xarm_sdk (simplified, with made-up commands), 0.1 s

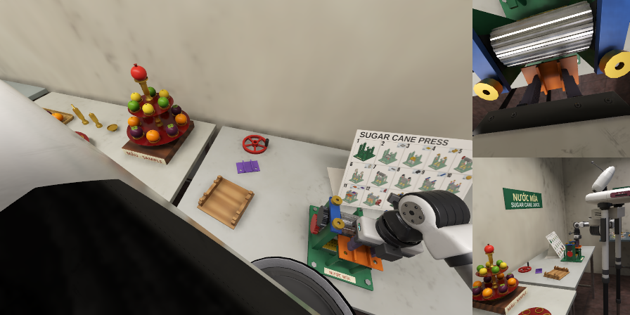R 531 -153 157, -1 0 -100, 30 -96 0, 41. Base. Head 34 49. Camera 234 44 671, 54 37 -75, 57 -82 0
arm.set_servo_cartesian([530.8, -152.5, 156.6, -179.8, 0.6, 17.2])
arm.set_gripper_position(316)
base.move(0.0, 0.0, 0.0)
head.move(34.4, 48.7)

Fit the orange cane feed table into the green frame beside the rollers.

arm.set_servo_cartesian([531.2, -153.3, 150.6, -180.1, -0.1, 17.2])
arm.set_gripper_position(238)
base.move(0.1, 0.0, 0.0)
